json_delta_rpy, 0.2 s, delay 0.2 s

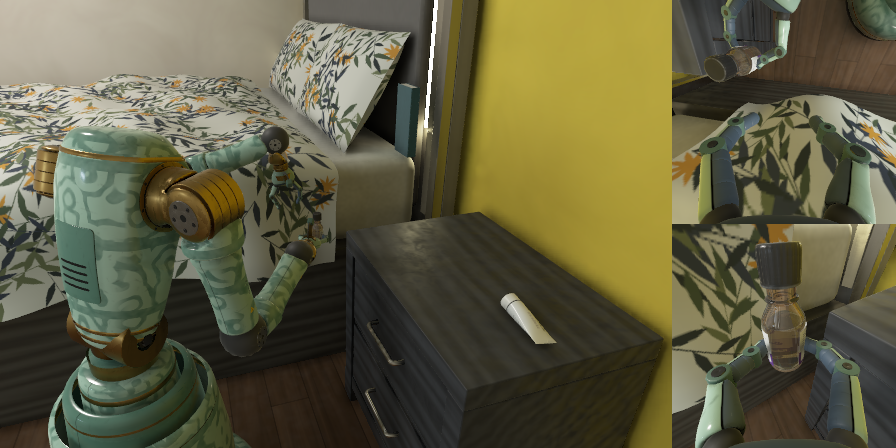R 532 -107 621, 94 27 -21, 28 -96 0, 23, tips 0 -16 96, 0 18 96. L 512 -37 709, 14 -7 -99, -71 69 -15, 40, tips 0 26 97, 0 -25 97. Camera -406 -654 1180, 80 42 -44, 46 -89 0

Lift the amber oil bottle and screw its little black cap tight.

{"right": {"position": {"x": -1.7, "y": 17.6, "z": -9.7}, "rotation": {"roll": 0.1, "pitch": -0.1, "yaw": 2.1}, "grip": 0.09}, "left": {"position": {"x": 4.6, "y": -1.0, "z": -6.2}, "rotation": {"roll": 1.3, "pitch": 2.1, "yaw": 0.2}}}
